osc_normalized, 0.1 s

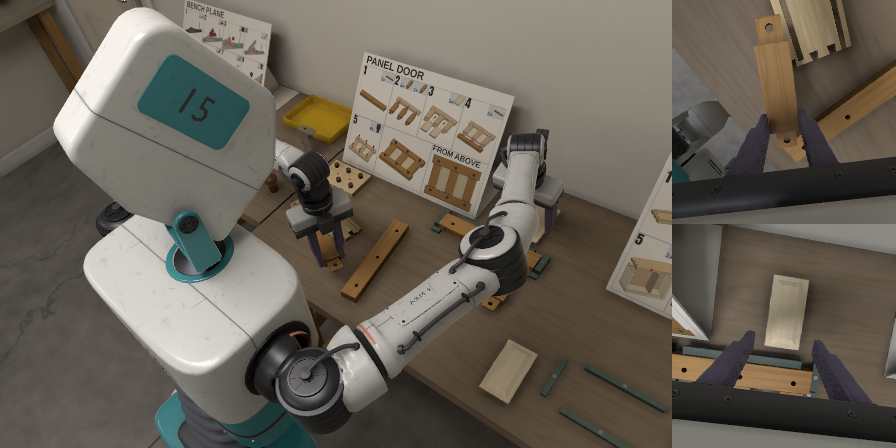R 696 -204 67, 26 1 -97, 5 -100 0, 82. L 354 87 66, -1 0 -100, 92 -38 -1, 39. Base. Camera -89 -548 994, 41 54 -73, 68 -72 -15

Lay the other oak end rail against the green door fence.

[0.000, 0.000, 0.000, 0.000, 0.000, 0.000, -0.29, 0.099, -0.122, -0.001, -0.002, 0.004, -0.238, 0.54, 0.000, 0.000, 0.000]
